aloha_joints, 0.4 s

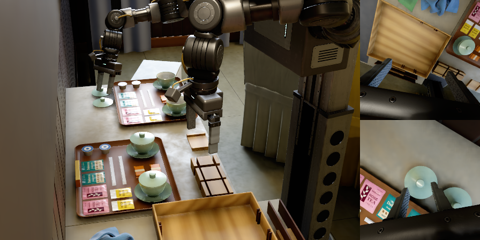R joints 45 53 -40 59 -70 -14 45, 569 -530 62, 29 18 -94, 54 -84 0, 44. L joints 124 38 -131 88 -73 27 134, 564 386 345, 0 0 -100, 0 -100 0, 110. Torso joints 806. Base. Camera 1005 1289 949, -34 -80 -49, -92 39 0
[2.166, 0.666, -2.280, 1.537, -1.273, 0.466, 2.346, 1.00, 0.777, 0.930, -0.694, 1.029, -1.216, -0.236, 0.778, 0.40, 0.806, 0.000, 0.000, 0.000]

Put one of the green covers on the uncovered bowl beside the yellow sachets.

[2.167, 0.667, -2.280, 1.539, -1.274, 0.466, 2.347, 1.00, 0.783, 0.871, -0.726, 0.918, -1.153, -0.228, 0.704, 0.31, 0.806, 0.000, 0.000, 0.000]
